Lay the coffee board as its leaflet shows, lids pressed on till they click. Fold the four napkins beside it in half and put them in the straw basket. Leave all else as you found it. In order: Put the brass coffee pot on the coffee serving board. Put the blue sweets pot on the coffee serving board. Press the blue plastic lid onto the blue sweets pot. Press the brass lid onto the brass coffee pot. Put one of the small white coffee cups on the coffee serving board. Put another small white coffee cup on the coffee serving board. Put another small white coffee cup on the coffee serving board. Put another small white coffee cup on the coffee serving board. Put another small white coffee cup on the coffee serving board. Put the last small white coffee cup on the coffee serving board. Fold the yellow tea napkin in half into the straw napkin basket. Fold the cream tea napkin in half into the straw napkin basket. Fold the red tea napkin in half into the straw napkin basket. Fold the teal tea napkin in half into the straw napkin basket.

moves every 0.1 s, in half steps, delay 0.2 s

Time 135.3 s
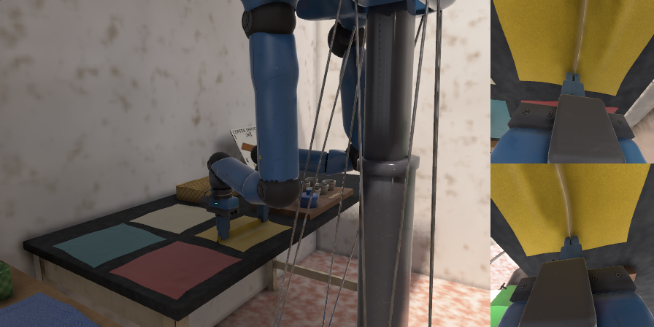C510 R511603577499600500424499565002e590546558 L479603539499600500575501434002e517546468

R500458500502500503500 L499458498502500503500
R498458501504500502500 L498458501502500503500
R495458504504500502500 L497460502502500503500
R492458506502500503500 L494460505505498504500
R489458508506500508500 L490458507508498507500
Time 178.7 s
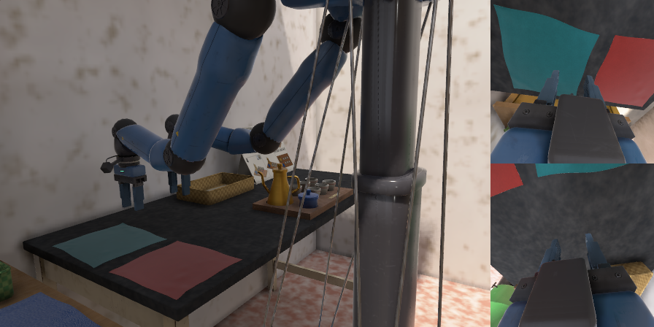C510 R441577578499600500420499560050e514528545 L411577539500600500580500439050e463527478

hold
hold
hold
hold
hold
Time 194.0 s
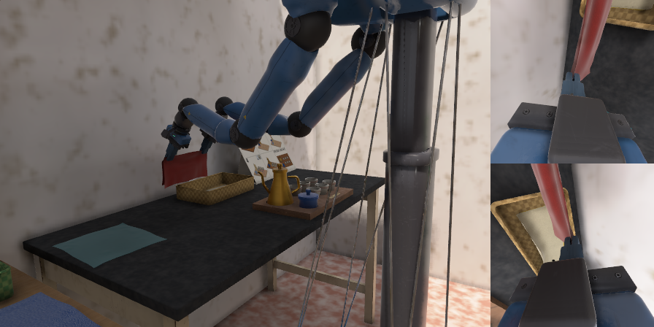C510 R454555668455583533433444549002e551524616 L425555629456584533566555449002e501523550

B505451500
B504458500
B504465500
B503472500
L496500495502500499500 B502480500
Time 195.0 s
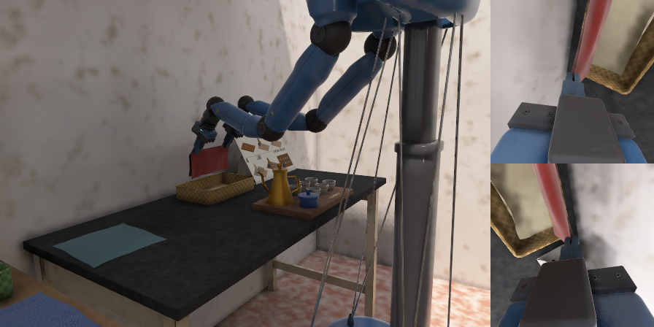C510 R474555702455583533433444549002e571524650 L445555663456584533567555449002e521523584

hold
hold
hold
hold
hold
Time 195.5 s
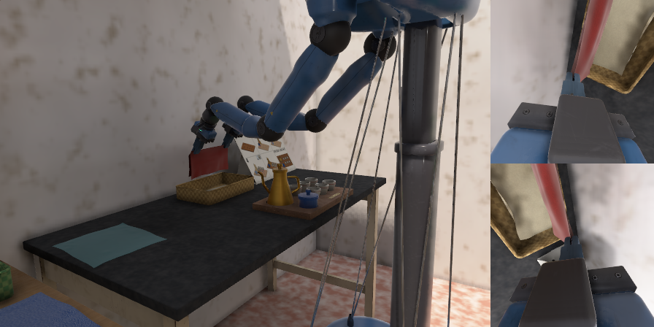C510 R474555702455583533433444549002e571524650 L444555663457584533567555449002e521523584

hold
R497504502 L497504502
R492510509 L492510509
R483518515501500502500 L482516513501500502500
R476526518502500503500 L476524518502500503500
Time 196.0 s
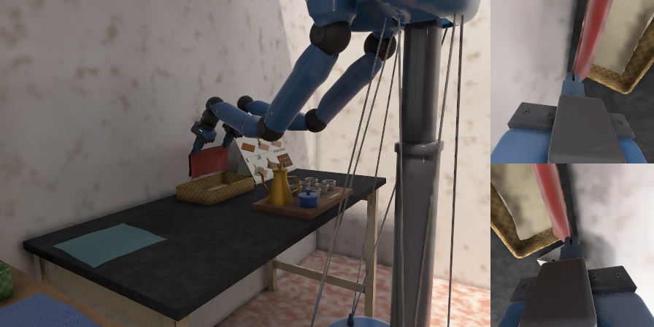C510 R473556702455583533433444549002e571524650 L444555663457584533567555449002e521523584

R471528519502500503500 L473528520502500503500
R473530520502500503500 L471530519502500503500
R477532517 L476532515
R486536511 L484536512
R494536505500500500500 L494536505
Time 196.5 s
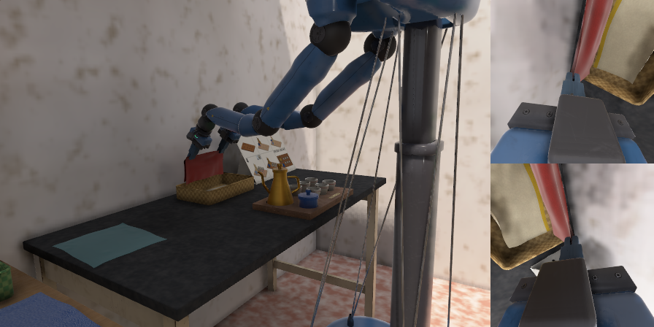C510 R467563707454582534434442548002e566519653 L437562668455582534565557450002e517518587

R502536499499500498500 L502536499499500498500
R510530493498500497500 L510532493498500497500
R516526488496500495500 L516526488496500495500
R519524486496500495500 L519524486496500495500
R519524486496500495500 L519522486496500495500
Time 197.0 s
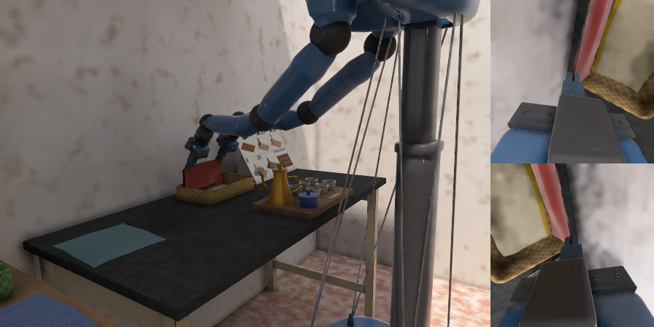C510 R466573708455583533433444549002e564516654 L436573669456583534566556450002e515515589

R521524485496500495500 L521524485496500495500
R521524485496500495500 L521524485496500495500
R521524485496500495500 L519522486496500495500
R519522486496500495500 L519522486496500495500
R519522486496500495500 L521524485496500495500
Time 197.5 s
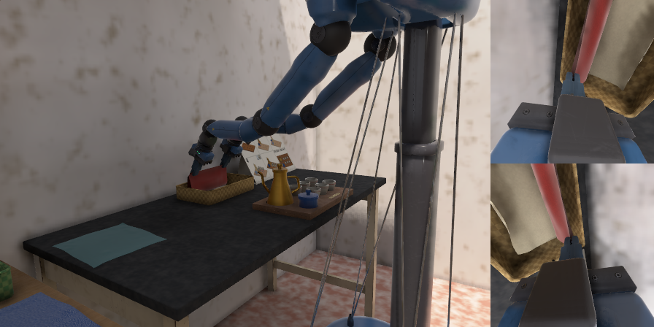C510 R471580704459586530431449551002e567520652 L441580665460586531569551448002e518519587

R521524485496500495500 L521524485496500495500
R521524485496500495500 L519524486496500495500
R519522486496500495500 L519524486496500495500
R519522486496500495500 L519522486496500495500
R519524486496500495500 L521522485496500495500
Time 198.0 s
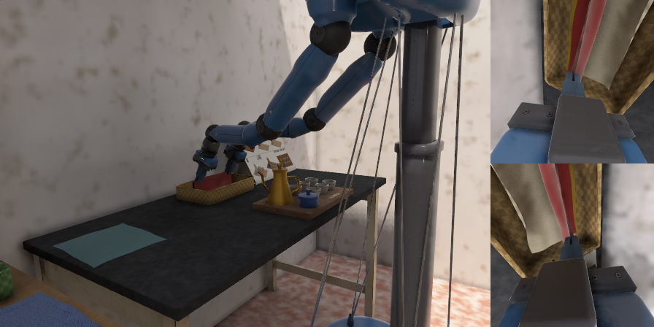C510 R476586700463589527429454552002e570523650 L447586660464589528571545446002e520522584

R519524486496500495500 L521524485496500495500
R521524485496500495500 L519524486496500495500
R521522485496500495500 L521522485496500495500
R521520485495500494500 L520520483495500494500
R518514484494500492500 L518514484494500492500
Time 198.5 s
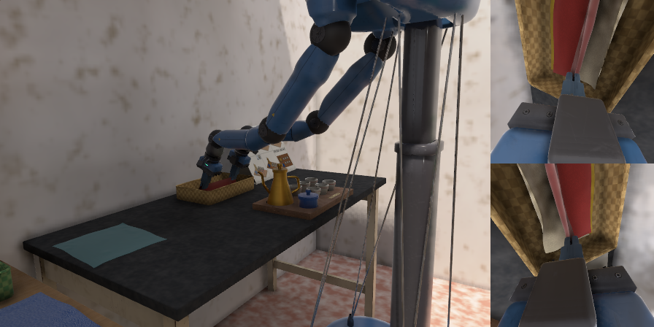C510 R482593696467591524427459554002e573526649 L452593656468592525573540445002e522525582

R517508485494500492500 L518508487493500490500
R513504491495500494500 L513504491494500495500
R508502494496500495500 L508502494495500496500
R505500496498500497500
hold
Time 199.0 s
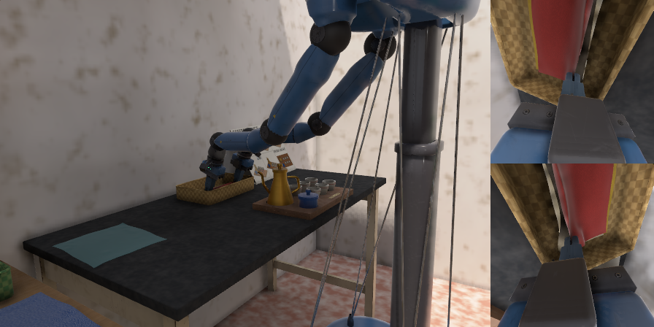C510 R486597692473594520424466556002e574527648 L457597653474595520575533443002e524526581

hold
hold
R500498500500500500522 L500498500500500500522
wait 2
R500500500
hold
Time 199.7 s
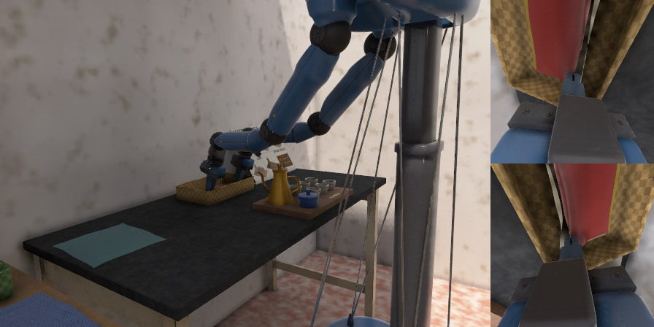C510 R487597692474595519424468556005e574527648 L458597652475595519576531442002e523526582

hold
hold
hold
hold
hold
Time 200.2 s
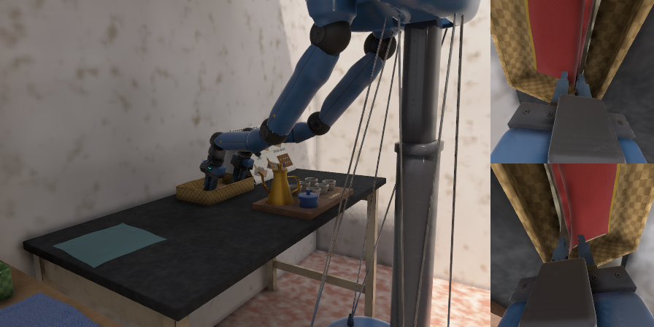C510 R487597692474595519424468556024e574527648 L458597652475595519576531442024e523526582

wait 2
R502494499 L502494499
R502488499499500498500 L502488499
R502478499498500497500 L503478498498500497500
R503468498498500497500 L505470496496500495500
R505464496496500495500 L503464498496500495500
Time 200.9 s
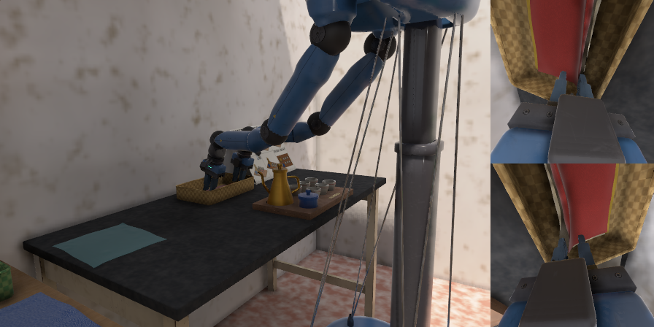C510 R487595691475595518423469556024e574527648 L458595652476595518576531442024e524526581

R505464496495500494503 L505462496495500494503
R504458495495502494500 L504458495495500494500
R501454492494502492508 L501454492494502492508
R499448486493504490500 L498448484493504490500
R496446478492506489506 L492448479492506489506
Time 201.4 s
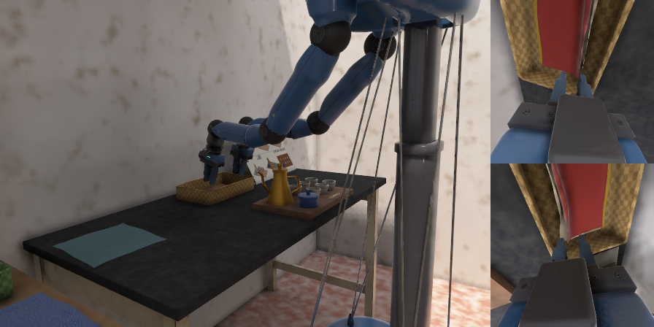C510 R488585690480597514422475558032e573526648 L459584651481597515577524441030e523526582

R487458462490508490500 L479460471491510487500
R480474450490512490505 L465474463492512489505
R477486445492512489500 L458486459490512490500
R476490443492512489505 L455492459490512490505
R474492445491512492500 L456492460491512492500
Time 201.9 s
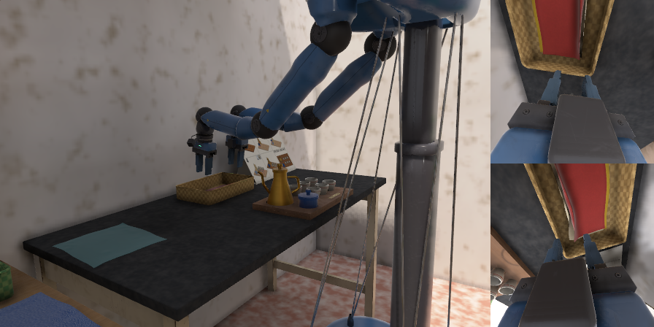C510 R485574681490599507426488566043e566521648 L453574643492599508574511433043e516521583

R478494449492512493500 L460492462492512493500
R484494462494508495500 L470494473494508495500
R492496476495504496500 L483496483498504497500
R496498488 L492498493499502498500
R499498498500502500503 L499498498500500500503
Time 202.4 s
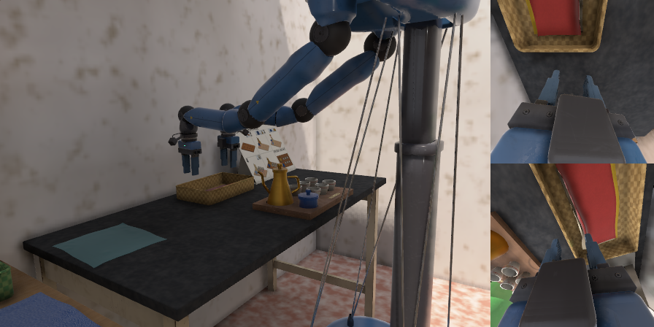C510 R479572668498600501432498573048e557513645 L442572634500600501567501426048e505512583

hold
hold
hold
L500500500498500501503
hold
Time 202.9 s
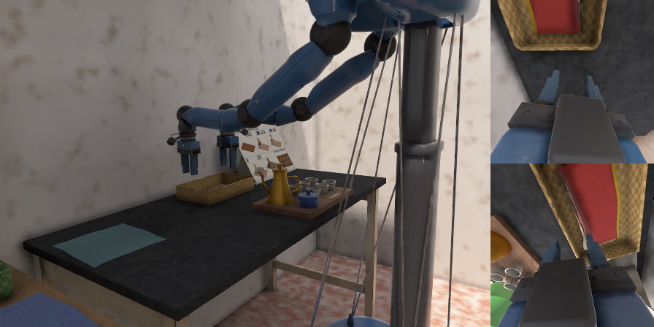C510 R479572667498600501433498574051e556512644 L442572634500600501567501426051e504511583

L500498500
hold
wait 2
B500502500
B500508502
B501516503
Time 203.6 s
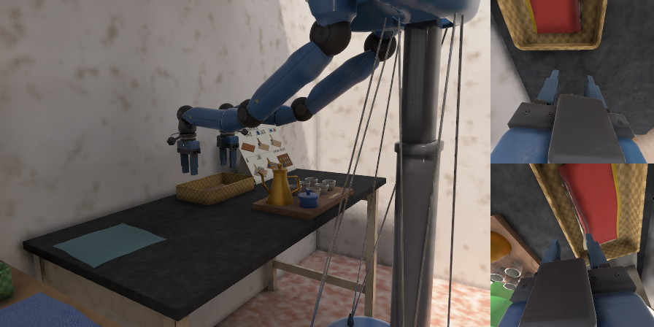C510 R479572667498600501433498574051e556512644 L442572634500600500567501426051e504511583

B502525505
B502533507
B502540508
B502546509
B502552510
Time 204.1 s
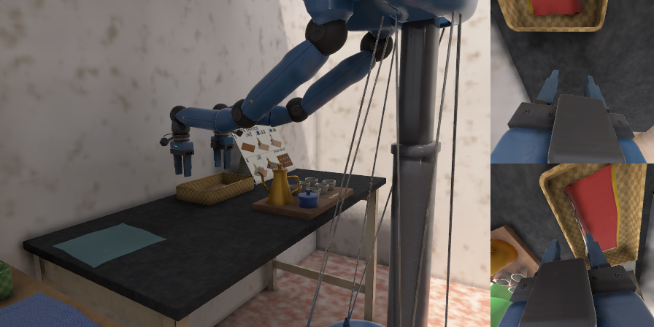C510 R471572658498600500431498573051e549512636 L435572624499600500568501427051e498511574

B502556511
R501498497 B503559512
B503561513
B503562513
B503562512
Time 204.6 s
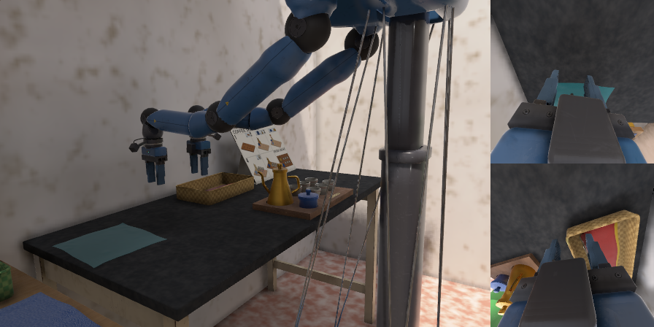C510 R449572629498600501429498570051e528512610 L414572593499600500571501429051e479511546

B503562512
B502560512
B502556512
B502551511
B502546509
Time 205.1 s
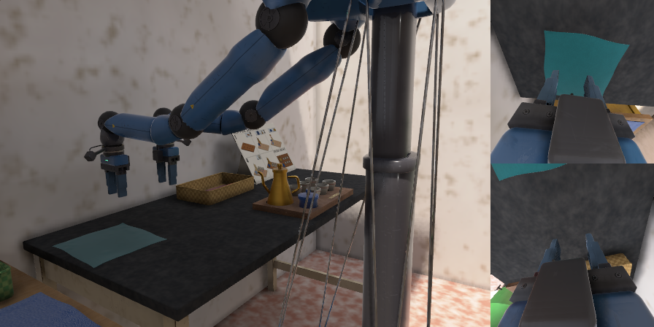C510 R424572593498600501425498566051e504512579 L391572556500600500574501433051e459511513

B502540508
B502533507
B502525505
B501517503
L505498504500500500500 B500509502
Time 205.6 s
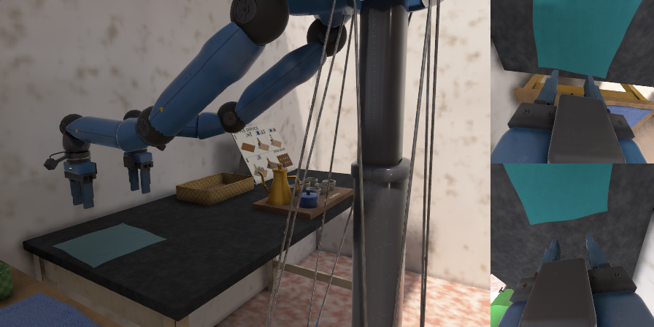C510 R408572567498600501423498564051e489512556 L376572529500600501577501436051e445511488

hold
hold
hold
hold
hold
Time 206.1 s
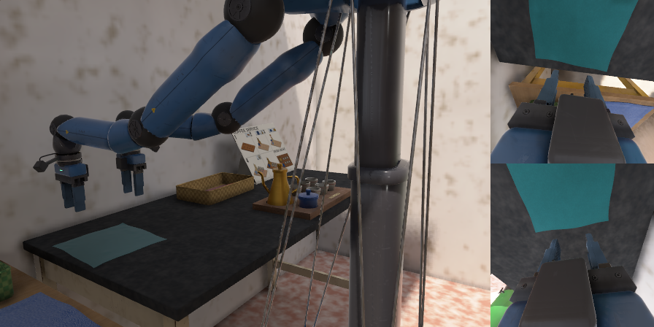C510 R405572563498600501423498563051e486512552 L374572524500600501577501436051e443511484

L498500496
hold
hold
hold
hold
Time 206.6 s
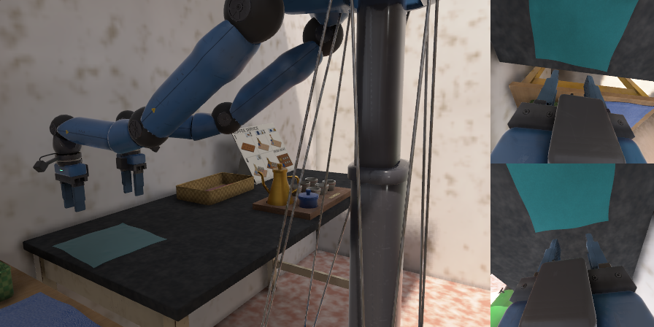C510 R405572563498600501423498563051e486512552 L374572524500600501577501436051e443511483

R500508500e500508500 L500508500e500508500
R499522498e500522500 L499522498e500522500
R500536500e500536500 L499536498e500536500
R500544500e500542500 L500546500e500542500
R500550500e500542500 L501550502e500542500
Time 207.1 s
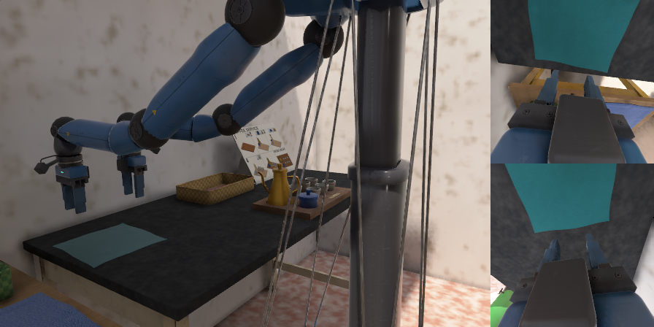C510 R405575563498600501423498563051e486514552 L374574524500600501577501436051e443513484

R500548500e500540500 L501548502e500540500
R500540500e500540500 L500540500e500540500
R500538500e500540500 L502538499e500540500
R502536499e500540500 L502536499e500540500
R500538500e500540500 L500538500e500540500
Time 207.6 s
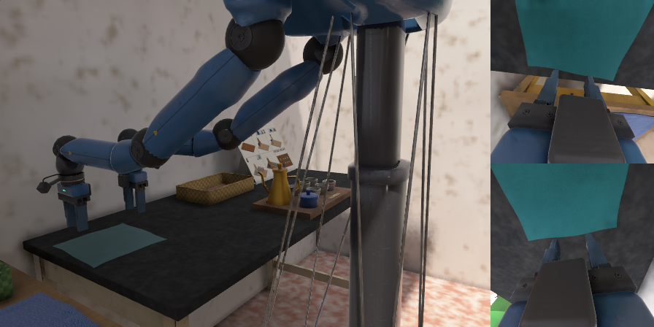C510 R405588563498600500423498563051e486526552 L374588525500600501577501436051e443525484

R500538500e500542500 L500538500e500542500
R500534500e500542500 L500534500e500542500
R500524500e500538500 L500524500e500538500
hold
R502500499
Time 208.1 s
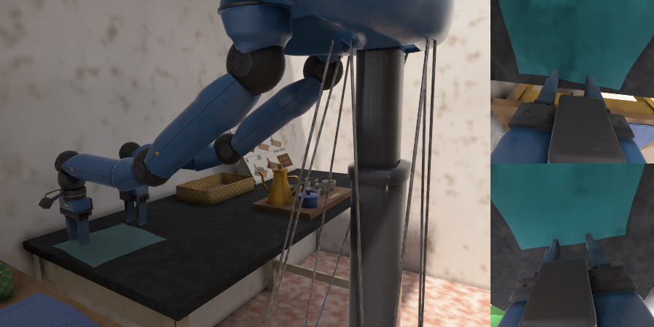C510 R405598563498600501423498563051e486537552 L374598524500600501577501436051e443536484

hold
hold
hold
R500504500 L502504499
R502508499 L502508499
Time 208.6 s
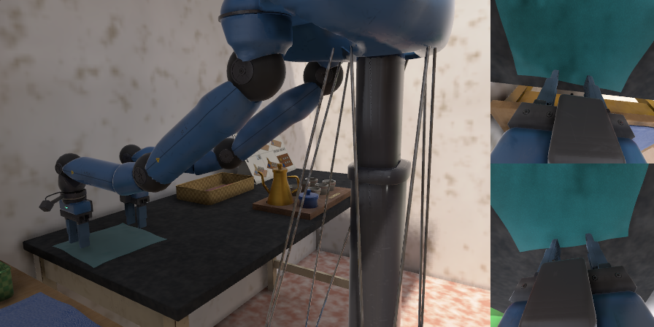C510 R405600563498600501423498563051e486540552 L374599524500600501577501436051e443538484

R503512496 L503514496
R504518495 L503518496
R504518495500502500500 L503518496500502500500
R503518496 L502516499
R502514499 L502514499
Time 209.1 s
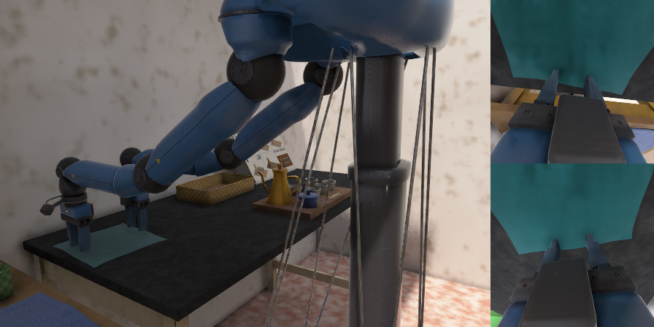C510 R406602562498600501423498563051e486540551 L374602524500600501577500436051e443539483

R502510499 L500510500
R500506500 L500506500
R500508500500500500497 L500506500500500500497
L500506500500500500496
L500506500500500500508
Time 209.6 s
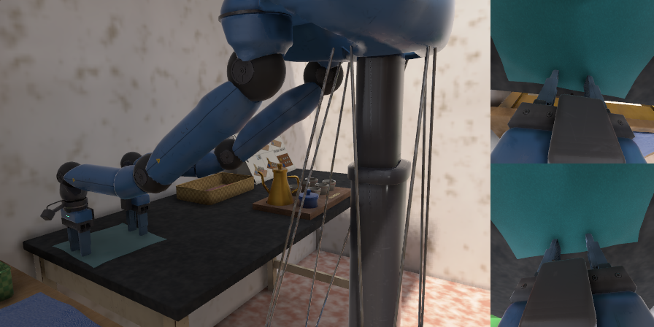C510 R406605562498600501423498564051e486540551 L375605524500600501576501436051e443539483

R500508500500500500496
L500506500500500500490
R498506501501500502503 L498506501502500499503
hold
hold
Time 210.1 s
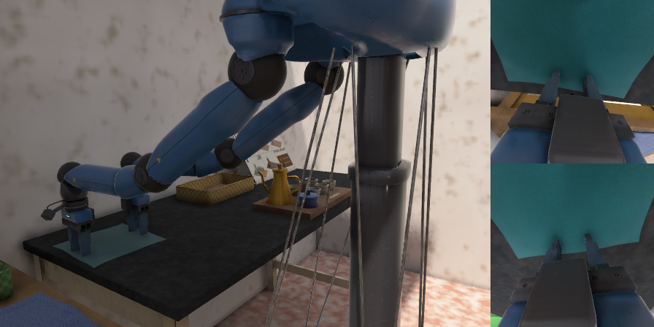C510 R406605562499600500423499564047e486540551 L375605523500600500576500436047e443539483

hold
R500508500
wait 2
R500508500500500500490 L500506500500500500490
R500508500500500500490 L500506500500500500490
R500508500501500502490 L500506500500500500490
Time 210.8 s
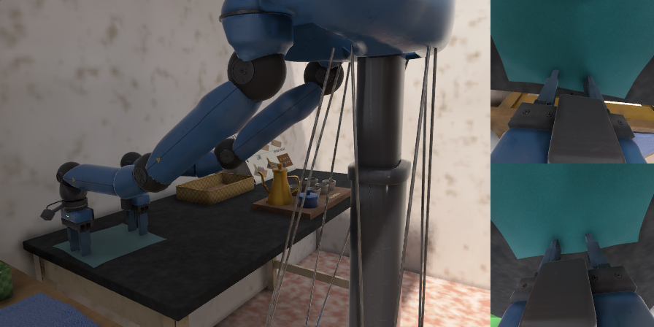C510 R406605562498600500423498564050e486540551 L374605524500600501576500436050e443539483

hold
hold
hold
R497508504500500500493 L498506501500500500493
hold
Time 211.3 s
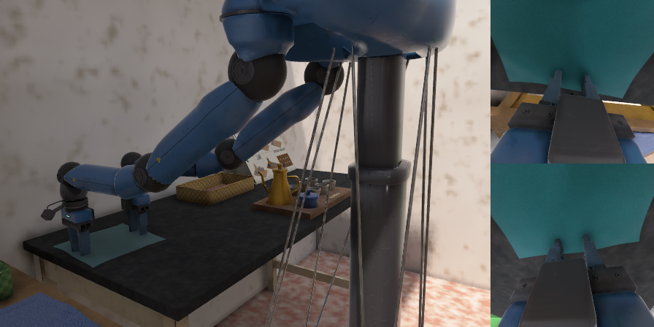C510 R407605561498600501423498564041e486540551 L375605523500600500577500436041e443539483

hold
L498506501502500499504
hold
hold
R497506504501500502492 L499506503500500500491
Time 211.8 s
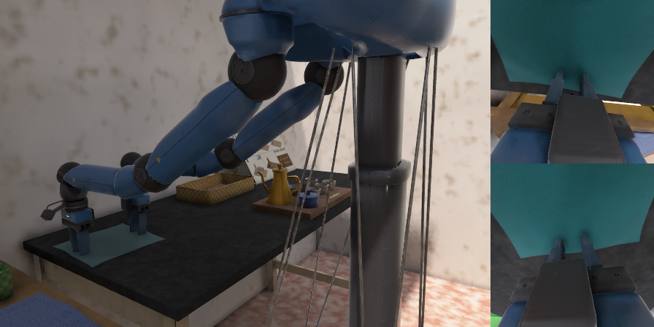C510 R407605561499600500423499564034e486540551 L375605523500600501577500436034e443539483

L499506503500500500490
L499506503500500500490
hold
hold
L500506500500500500504
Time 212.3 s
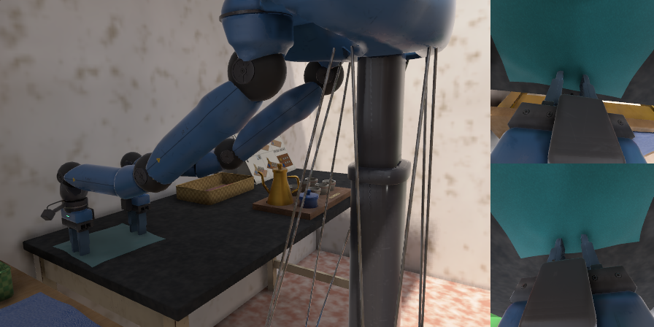C510 R407605561499600500423499564032e486540551 L375605523500600500577500436031e443539483

R499506503501500502493 L500506500500500500495
hold
hold
R498508501
L500506500502500499490
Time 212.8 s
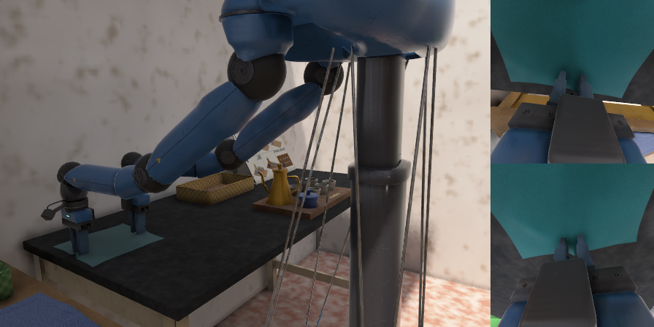C510 R406605562498600501423498564021e486541551 L375605524499600500577501436028e443539483

hold
L498506501500500500509
hold
hold
hold
